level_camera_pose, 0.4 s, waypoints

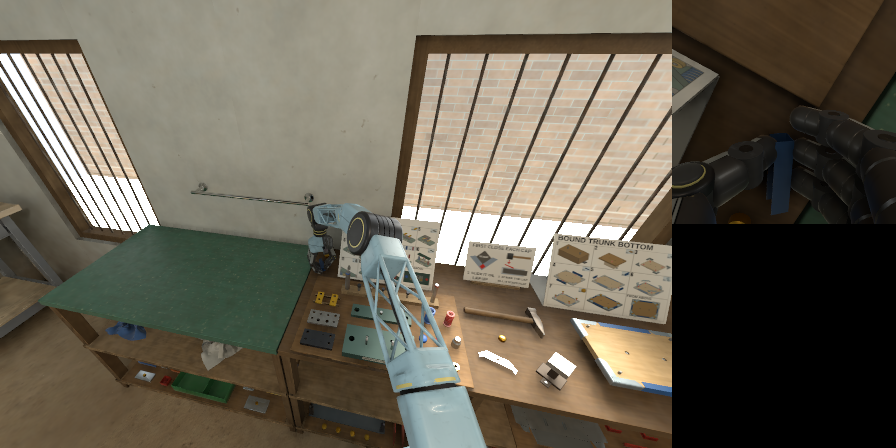R -65 844 914, 3 99 -11, -97 0 -25, 9, tips 0 -16 175, 30 13 177, 0 16 178, -30 16 177. Base. Head -12 33. Camera 871, 0 55 83, 100 0 0
R484711479503599489403500475009t500500500i500500500m500500500r500500500 B500500500 E500500

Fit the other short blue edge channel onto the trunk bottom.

R484708479503599490403501476000t500507498i500498499m500493498r500497499
